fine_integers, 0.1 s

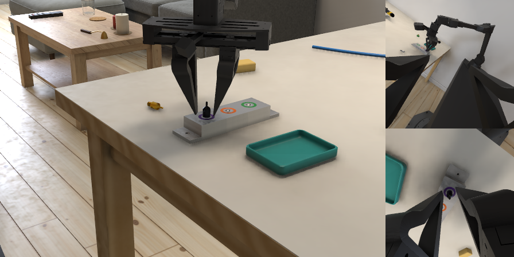R 460 -155 38, 0 0 -100, -73 68 0, 22. L 241 154 226, 33 -93 -12, -89 -35 29, 66. Camera 132 -674 275, 47 79 -40, 86 -51 0
45987,-15458,3766,-12592,28769,-55,2163,24135,15408,22553,16478,-8323,11832,6600

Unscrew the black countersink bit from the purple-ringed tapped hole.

45994,-15453,3766,-6075,30788,-36,2161,24138,15404,22571,16451,-8325,11847,6600
